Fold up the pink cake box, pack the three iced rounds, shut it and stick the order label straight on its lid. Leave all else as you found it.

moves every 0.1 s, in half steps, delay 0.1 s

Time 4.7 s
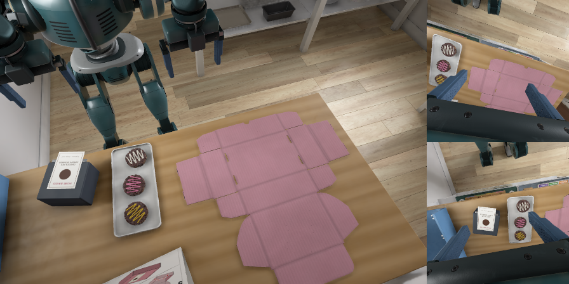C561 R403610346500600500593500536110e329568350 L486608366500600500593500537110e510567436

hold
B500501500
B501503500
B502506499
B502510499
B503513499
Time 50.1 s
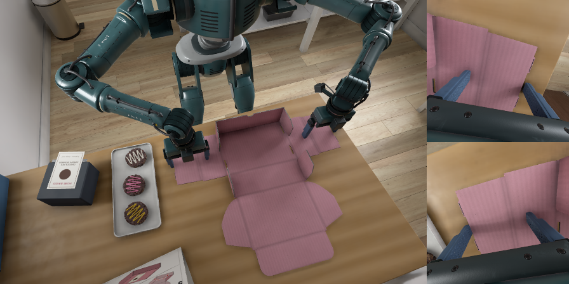C561 R480677336503600501597497523102e409620365 L587678360496600498597504524100e626617427

R517492505495500517500 L484496497505502483500
R520480503496500514500 L482484498505502485500
R524470507500500506500e526484484 L477474495504502492500
R526464508501498502500e521478486 L475466494501502497500
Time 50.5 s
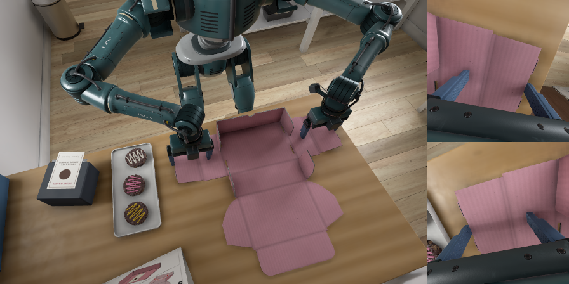C561 R481675336492600498597508522103e413619362 L586675360507600502597493525104e624616422

R531464508 L470464494500502500500
R531470508 L468470494
R531474508501500496507 L468474492
R524486507 L477486495
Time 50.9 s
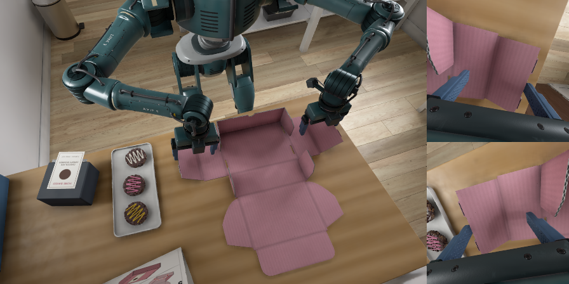C561 R484667337489599497597511523102e418615360 L582668359510599503596489524103e622612419

L484498497
hold
hold
hold
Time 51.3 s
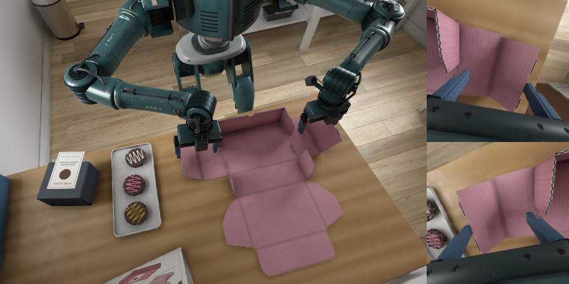C561 R486665337489599497597511522102e419614359 L581666359510599503596490524103e621611418

hold
R490506497504500486500 L507504502496502514500
R472508493507500476500 L525508506493502524500
R462524490506500475500 L536524511494500525500
R463538492503500480500 L536538511495500523500e528514549
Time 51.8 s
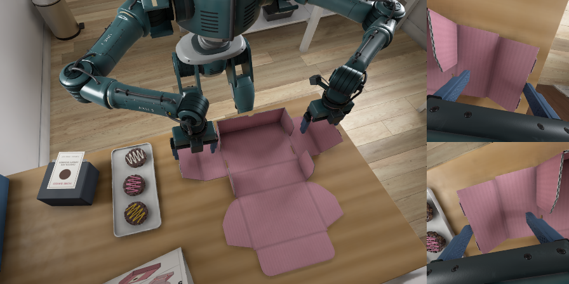C561 R483666337497600499597503523101e414615362 L583667360503600501597497523101e624613422

R475546496504500486500 L524546507497500516500
R490542497502500489500 L509542501498498511500
R509526501502500493500 L490526497498500507500
R518506504501500496500 L480504497498500505500
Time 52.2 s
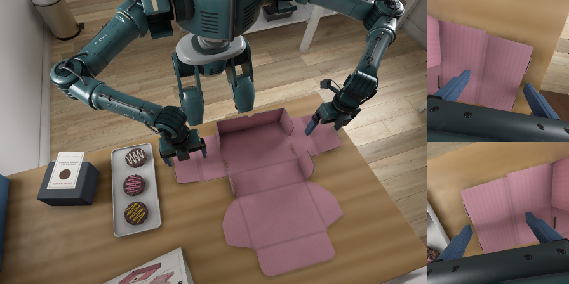C561 R478674335510600502597490523100e405619367 L588675361490599498597510524101e628616429

R521482505501500496500 L479482495498500505500
R516466503502500495500 L483466495499500504500
R520458503502500493500 L479458495499500504500
R527460505 L475462494498500505500
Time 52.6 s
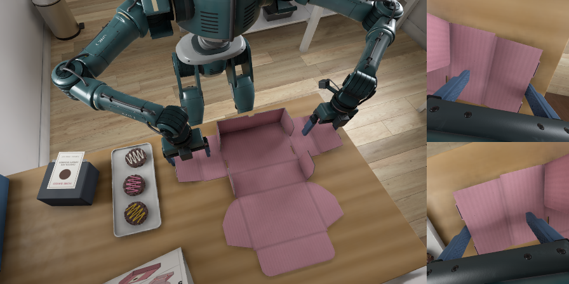C561 R481672336513599503597487522101e406619367 L585673360487599497596513524102e628616429

R532464508501500496500e515484488 L468466492498500507500
R537466508502500493500 L462468490498502507500
R539474509503498490500 L460474489499502509500
R541478509503500490500 L460478489497500510500
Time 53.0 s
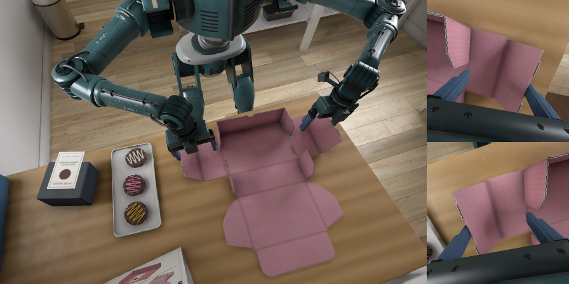C561 R487664337516599504596484522101e409616365 L580665359484599496596517524102e627613426

R539482509501500491500 L462482490499500509500
R537486508502500493500 L463486492498500507500
R534490507501500491500 L466490493498500507500
R523492505501500491500 L477494495498500507500
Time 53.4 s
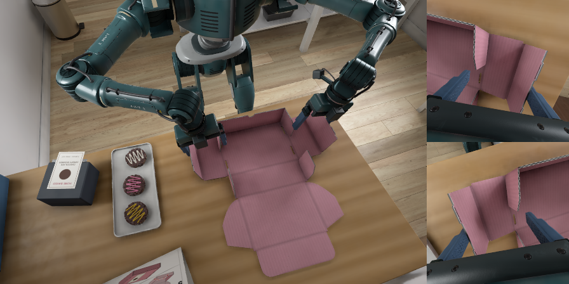C561 R494660339521598505595478522101e413616362 L572661357478598495595522523101e625613423

R484498497499500498500 L516498503501500502500
R442500486499500509500 L558500514502500493500
R417498482497500516500 L581498520504500486500
R423490480497500516460 L579490519505500483500
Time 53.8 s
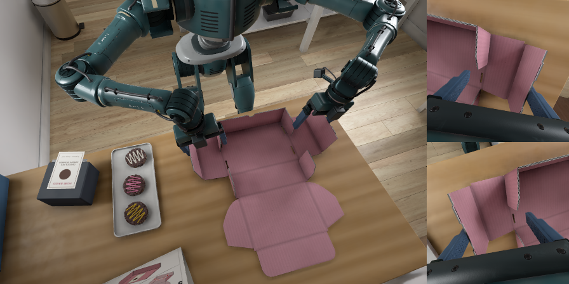C561 R491659338521598505595478522100e411616364 L575660357479598495595522523101e626613425

R462472477498500518460 L544472499507500483500e497474492
R510456475500500519460 L504456475509500484460e475466454
R551464469504500518460 L472462451512502487460
R572480464507500514460 L456480437516502490460
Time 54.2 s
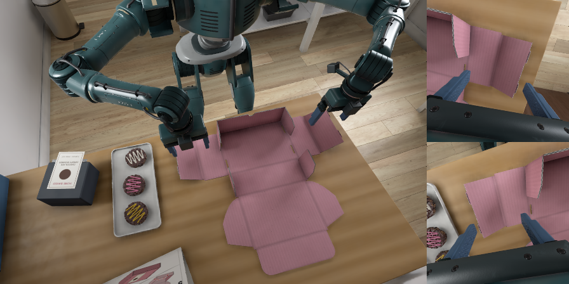C561 R483654334509600503597491523079e411612363 L584655357490600499597510524096e626608424

R580492463508498512465 L450492431514500493460
R584492466508498510500e609482468 L449496429513500493460
R584496473507500508500e606482477 L458504428509500497467
R581496478508500506500e601488486 L464514423508500499500
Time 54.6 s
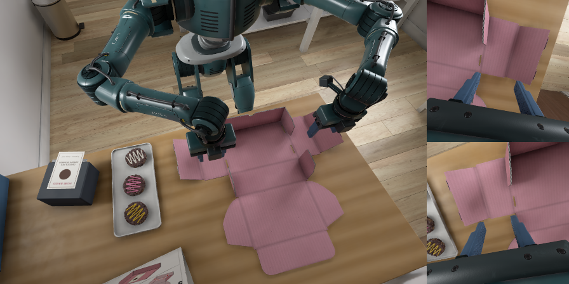C561 R499651326499600510597498523043e433609354 L575652344496599511597502524060e610605405

R553500488e563496493 L474520426506500500500
L478520431504500501500
L483514451503500501500
L491508475
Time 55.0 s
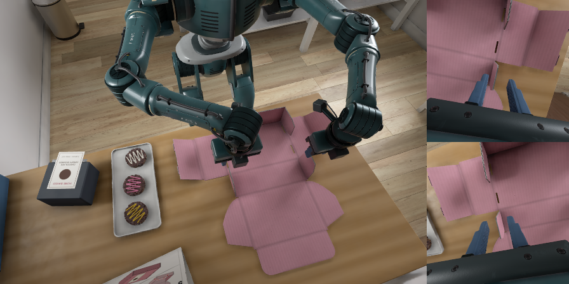C561 R511650324497599514597500523035e448607353 L568655329495598517597500524036e589606392

L502504493
hold
hold
hold
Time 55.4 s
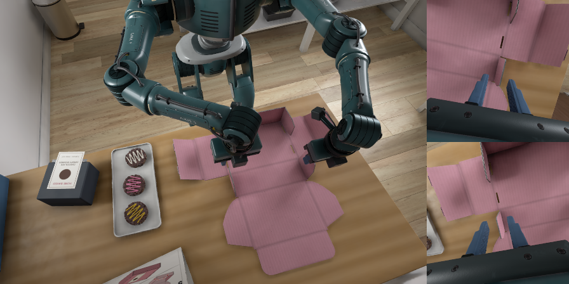C561 R510650324497599513597500523035e447607353 L567656326495598517597501524036e584606390

L498530505500500500485
L498560511
L497574516
L496568514500500500476
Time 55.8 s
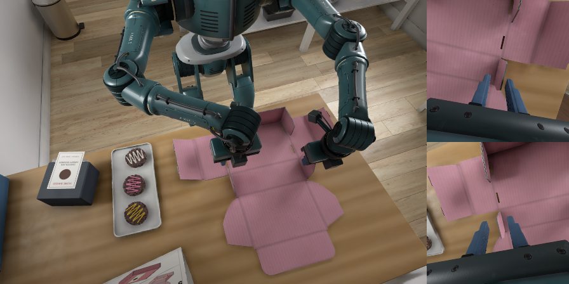C561 R510650324497599513597500523035e447607353 L567662327495598517597500524024e586609391

L497542510
hold
hold
hold
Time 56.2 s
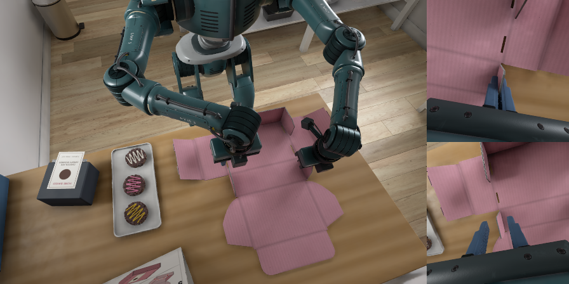C561 R510650324497599513597500523035e447607353 L566672329495598517597500524003e588614392

hold
L500500500497500499500
L499500503485500495500e538490516
L498498507472500493500
L500498511463500492500
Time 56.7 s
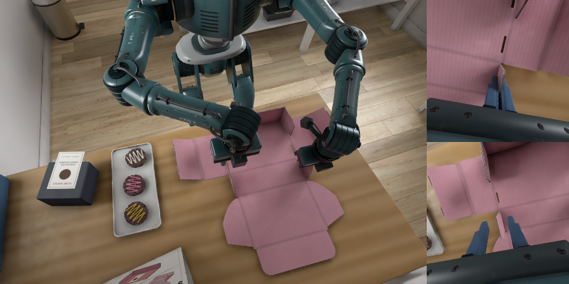C561 R510650324497599513597500523035e447607353 L566671329497599513597500524003e591614393

L498500511463500492500
L498502513463500492500
L498504513465500491500
L496506514465500491500
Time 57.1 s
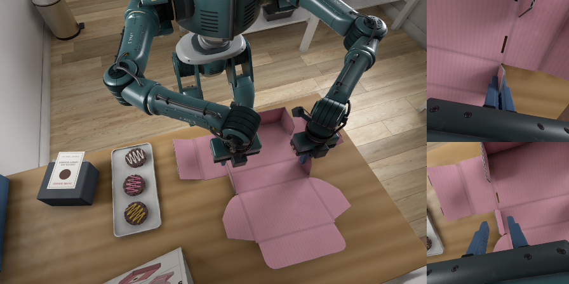C561 R510650324497599513597500523035e447607353 L566669331503599487597500525003e605612402

L497506516462502490500
L497508516465502491500e532502529
R502506499503500501485 L497510516467502490500e526500525
R501536502507500502500 L497512516467500490500
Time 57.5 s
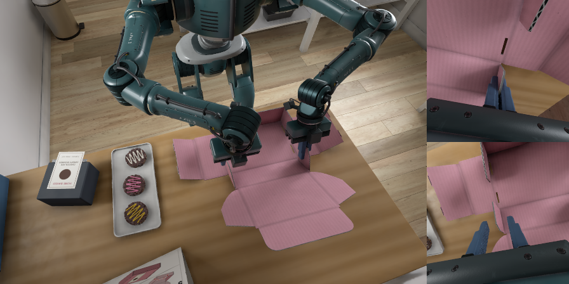C561 R510650324497599513597500523035e447607353 L565668334509591460597501524003e613612409

R502568506511500502500 L496512514469500492500
R503582508516500503500 L497514510482502496500
R503578508516500503480
R501550504510500503500
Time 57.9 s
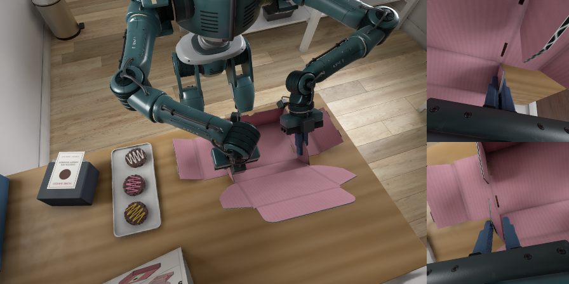C561 R511661325495598521597500523020e450614353 L565667336515579441597500525003e617613413

R500520500
hold
hold
hold
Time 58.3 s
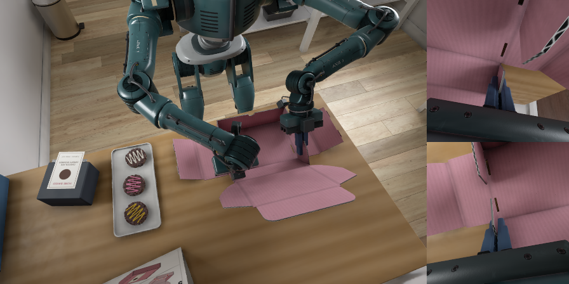C561 R511668325494597525597500523002e452617353 L565667336514579441597501524003e617613413

L499514503502500499518
hold
L499514503
hold
L499494503
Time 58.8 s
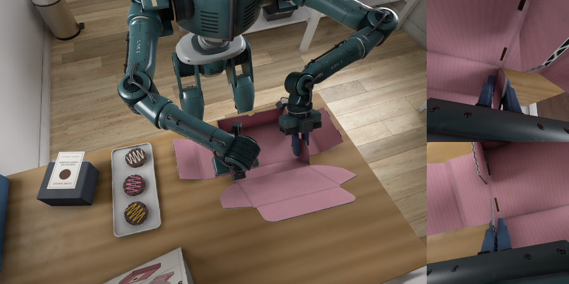C561 R511668325494596526597500523002e452617353 L564669336515580441597500524021e617614413

L495470521
R501504502496500499500 L493444541503500501500
R499504504484500497500e472494499 L498432554507502508500
R498506507472498493500 L507438557514504516500
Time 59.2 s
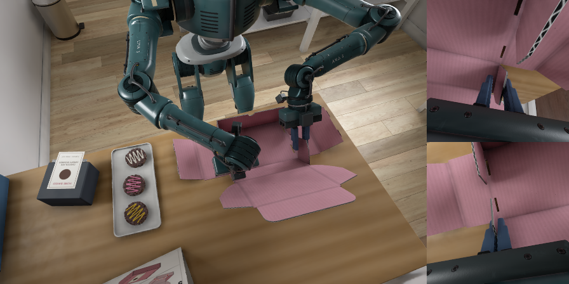C561 R511668325494597525597500523002e452617353 L563663341514580442597500524021e619611414

R499508509465498491500 L531456557527508533500
R497510510463500492500 L549474555538512546500
R497510510463500492500 L558482550542514553500
R497512510463500492500 L556484544540514554500
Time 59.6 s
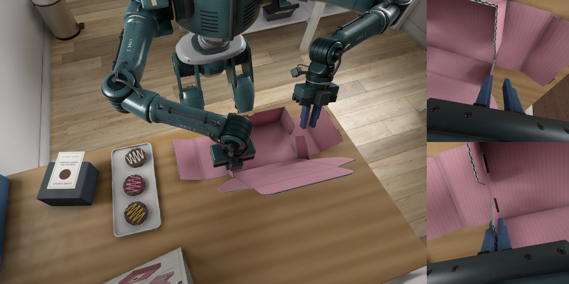C561 R510668327499600503597500523002e441616353 L569653353493590456596517520021e628607428

R497514510465500491500 L535490526525508536500
R497514510466500493500 L514496510
R497514510468498494500 L500502500503500501500
R497514510470498494500e479500505
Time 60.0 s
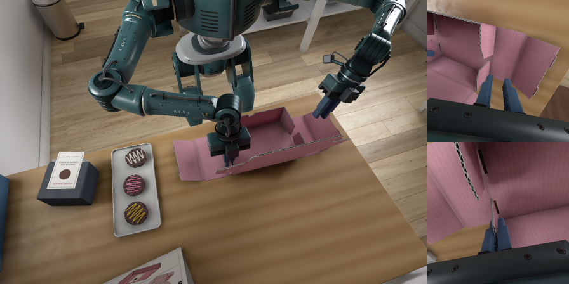C561 R510669329506597476597500522002e433617355 L577651359468591474591537519021e632609438

R497516510470500494500e485504505
R498514507473500495500
R498512505485498499500
hold
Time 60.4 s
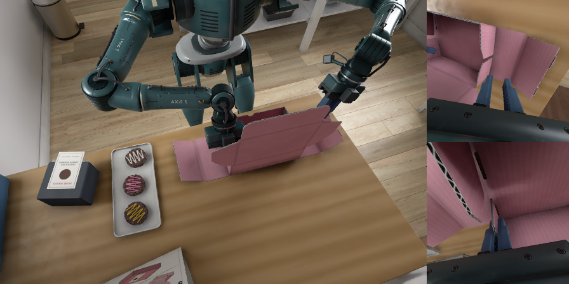C561 R510671331511588455597499523002e428618356 L577651359468591474591537519021e632609438

R499508503
hold
L506502500501500502480
L534508507504502511500
L567516515510504522500
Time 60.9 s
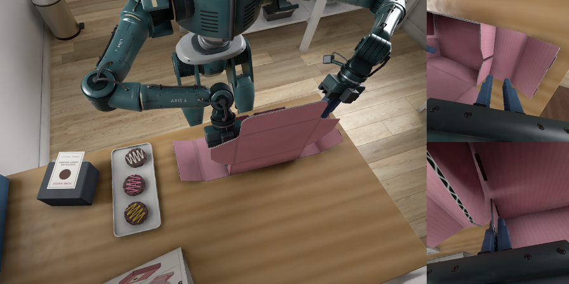C561 R509671331512587453597499523002e428618356 L577651359468591474591537519016e632609438

L585522519513504530500
L584524517511504530500
L576538516508504529500
L560554513505502526500e502518518
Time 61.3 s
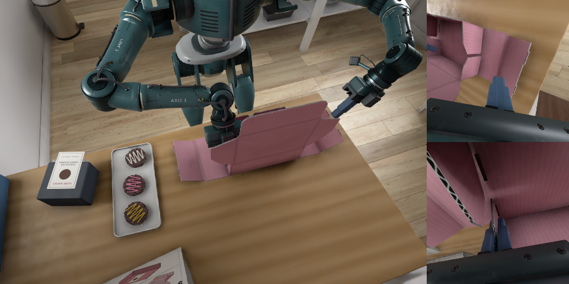C561 R509671331512587453597499523002e428618356 L593655362451585482583552520000e635613446

L532572508501500521500
L507580502498500513500
L479560495
L460526489499500503500
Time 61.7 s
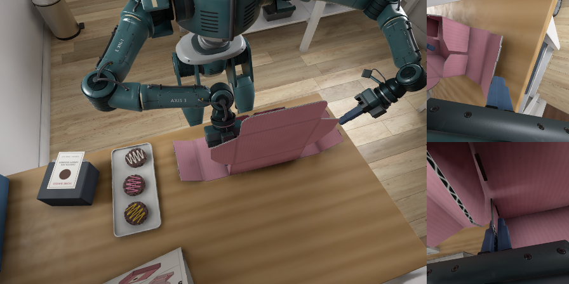C561 R509671331512587453597499523002e428618356 L601669364438577484574564520000e634618448

L450488486499500503500
L455464486498500505510
L459448487496500508508
L462446488498500511515
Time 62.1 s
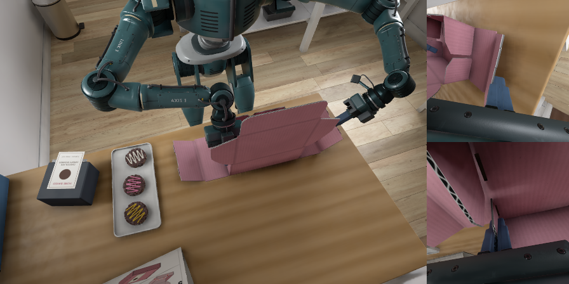C561 R509671331512587453597499523002e428618356 L592669361436575483572566519003e634619446

R499508503501500502500 L457452487
L453462487499500504520e497488486
L450472486e497490484
L450482486499500503518e495494480
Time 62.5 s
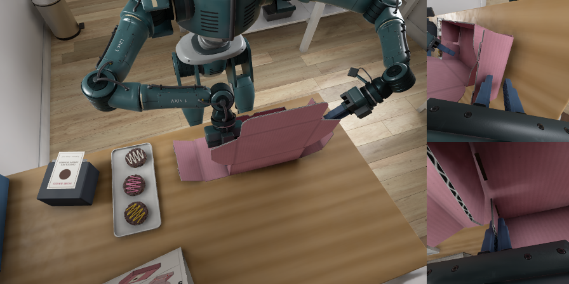C561 R509671331512588454597499523002e428618356 L583659359432571482569570518026e633617444

L453492487
L455498486500500500523
L450506486501500496500
L443512484501500491510
